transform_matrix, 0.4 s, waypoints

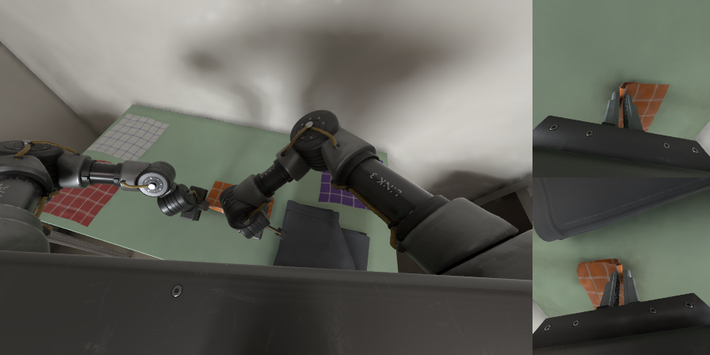R 353 34 835, 33 -7 -94, -92 20 -34, 9. L 402 256 835, 33 -8 -94, 92 -20 34, 9. Base. Head 3 58. Camera 119 4 1515, 53 3 -85, 5 -100 0
right matrix: -0.212 -0.919 0.331 0.353 -0.977 0.199 -0.073 0.034 0.002 -0.339 -0.941 0.835; gripper: 0.009
left matrix: 0.213 0.919 0.332 0.402 0.977 -0.199 -0.076 0.256 -0.004 0.341 -0.940 0.835; gripper: 0.009
base: 0.000 0.000 0.000
head: 0.051 1.012

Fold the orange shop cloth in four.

right matrix: -0.212 -0.920 0.331 0.344 -0.977 0.198 -0.073 0.036 0.002 -0.339 -0.941 0.828; gripper: 0.005
left matrix: 0.214 0.919 0.332 0.392 0.977 -0.200 -0.077 0.258 -0.004 0.341 -0.940 0.828; gripper: 0.005
head: 0.048 1.012
